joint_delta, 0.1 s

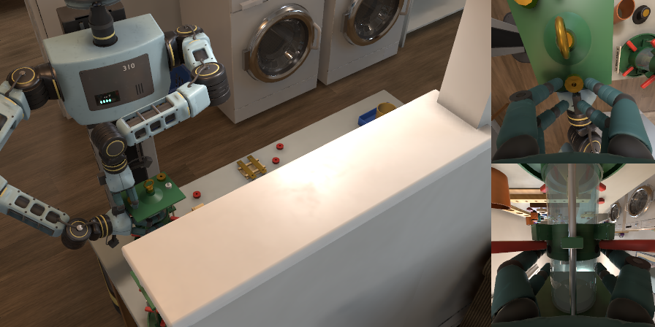R joints 79 49 -113 96 -5 46 -27, 414 -32 155, -16 95 -27, -99 -17 0, 70, tips 19 -42 131, 19 44 131, -19 40 131, -19 -39 131. L joints 101 -2 -95 78 -78 87 80, 421 -98 239, 0 0 -100, 100 1 0, 29, tips 19 23 131, 19 -22 130, -19 -14 128, -19 14 128. Torso joints 713. Base. Camera 1428 -197 1343, -64 29 -71, 42 91 -2

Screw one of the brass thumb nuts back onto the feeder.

R500500500500500500499485t499510499i503483499m503485498r503514498 L515502480485515486849501t500499501i500499501m500492503r500509503 B500500500
